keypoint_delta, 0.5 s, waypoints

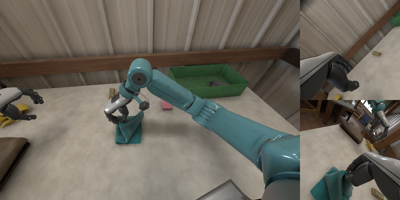R -116 385 270, 8 100 1, -99 8 -10, 1, tips 15 42 122, 21 58 125, 4 58 124. L -398 305 263, -2 93 37, 3 37 -93, 39, tips 15 -20 124, 21 -74 125, 4 -74 125. Base. Head -22 45. Camera 498, 0 71 71, 100 0 0

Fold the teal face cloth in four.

R464480499493501498502500499t502513495i499489496m500497499 L500500500500498504500501495t500500500i500500500m500500500 B500500500 E495499
